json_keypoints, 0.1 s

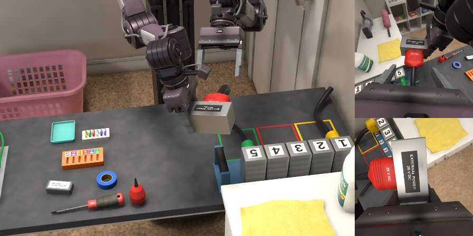R 658 -108 259, 18 29 -94, 86 -51 0, 55. L 571 -17 329, 71 -29 -65, -51 -84 -18, 92. Camera 1694 -365 1191, -74 15 -65, 23 97 -4
{"right": {"points": [636.8, -142.9, 371.9, 626.1, -88.5, 259.1, 690.4, -127.0, 259.3]}, "left": {"points": [486.1, 18.0, 406.2, 542.6, -63.9, 318.9, 599.2, 30.7, 338.6]}}

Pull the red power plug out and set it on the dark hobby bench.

{"right": {"points": [636.4, -144.8, 374.5, 629.7, -91.0, 262.6, 685.4, -124.3, 262.1]}, "left": {"points": [488.2, 16.7, 403.4, 544.8, -65.2, 316.1, 601.4, 29.4, 335.8]}}
